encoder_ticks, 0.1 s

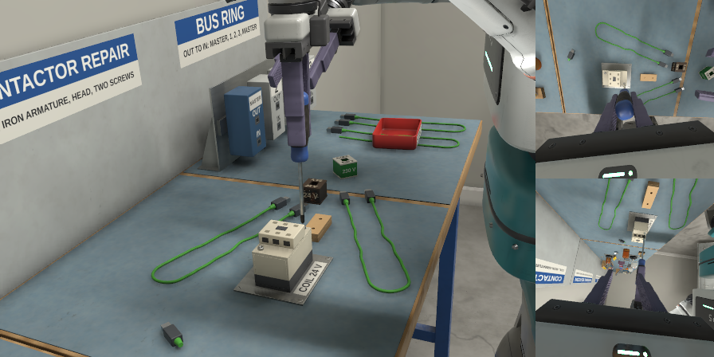R joints 103 77 -97 114 -33 50 119, 431 -145 260, 17 89 -43, -98 19 0, 55. L joints 131 10 -111 95 -50 77 73, 392 -3 218, 0 0 -100, 1 -100 0, 29. Torso joints 388. Base. Camera 218 734 478, 27 -88 -40, -96 -26 -7
3216,2927,945,3349,1672,2616,3406,55,3538,2158,785,3123,1482,2927,2881,29,388,0,0,2048

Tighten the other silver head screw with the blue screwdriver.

3217,2928,945,3350,1672,2617,3408,55,3592,2132,722,3119,1548,2886,3169,0,387,0,0,2048
